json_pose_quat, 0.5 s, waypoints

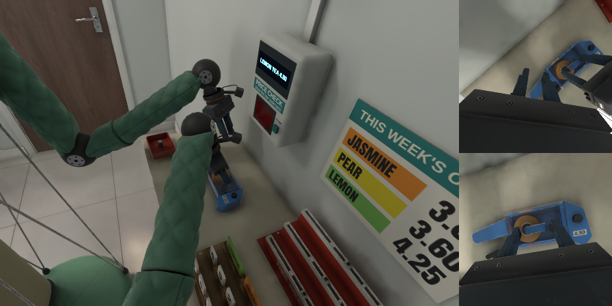R 672 34 915, 38 5 -92, 13 -99 0, 62. L 717 147 980, 32 -31 -90, -70 -71 0, 27. Camera 512 -460 1470, 25 70 -67, 96 -27 8
{"right": {"position": [0.672, 0.034, 0.915], "rotation": [0.013, -0.979, -0.065, -0.195], "gripper": 0.062}, "left": {"position": [0.717, 0.147, 0.980], "rotation": [0.086, 0.900, -0.371, 0.211], "gripper": 0.027}}

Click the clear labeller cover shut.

{"right": {"position": [0.668, 0.033, 0.927], "rotation": [0.014, -0.979, -0.066, -0.193]}, "left": {"position": [0.717, 0.148, 0.980], "rotation": [0.083, 0.902, -0.369, 0.210]}}
